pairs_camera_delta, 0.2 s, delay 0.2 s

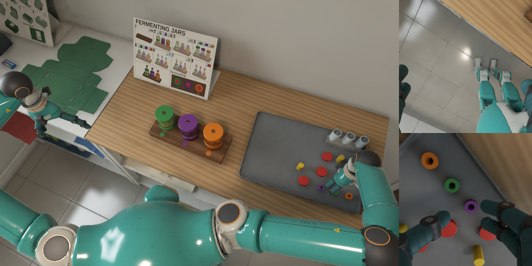R 503 193 982, 6 46 89, -84 51 -21, 34, tips 0 -26 145, 12 25 147, -12 25 146. L -453 -15 883, 7 46 89, 99 -13 0, 126, tips 0 75 145, 12 -74 147, -12 -74 147. Base. Camera 1088, -7 -45 -89

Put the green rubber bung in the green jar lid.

R: position x=+29 y=+23 z=+17 rotation rx=-0.1 ry=-0.4 rz=-0.6 grip=+1 thumb thumb_x=+0 thumb_y=+0 thumb_z=+0 index index_x=+0 index_y=+0 index_z=+0 middle middle_x=+0 middle_y=+0 middle_z=+0 | L: position x=+0 y=+0 z=-1 rotation rx=+0.1 ry=+0.0 rz=+0.0 | base forward=+0 left=+0 turn_left=+0.0
